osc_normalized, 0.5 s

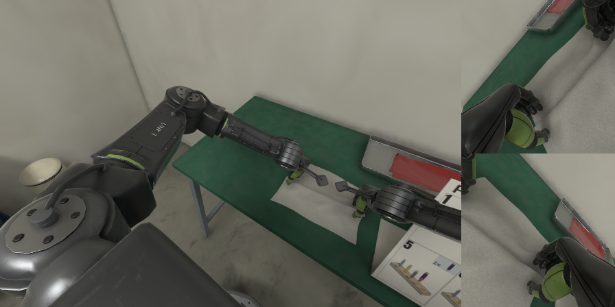R 563 -104 15, 0 -7 -100, 100 10 -1, 30, tips 15 24 124, 21 69 125, 4 70 125, -13 70 122, -28 72 109. L 555 111 15, 0 7 -100, -99 17 1, 34, tips 15 -22 125, 21 -71 125, 4 -71 125, -12 -72 121, -28 -74 110. Base. Camera 87 48 582, 55 41 -73, 60 -80 0

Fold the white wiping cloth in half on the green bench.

[-0.077, -0.009, -0.012, 0.011, -0.020, -0.002, 0.70, 0.000, 0.050, -0.002, -0.001, -0.043, -0.004, 0.000, -0.062, 0.000, 0.000, -0.062, 0.000, -0.001, -0.058, 0.001, -0.086, 0.015, -0.009, 0.001, -0.023, 0.006, 1.00, 0.008, -0.158, -0.042, -0.002, 0.089, -0.024, 0.006, 0.054, -0.011, 0.003, 0.068, -0.001, 0.004, 0.062, -0.006, 0.000, 0.000, 0.000]
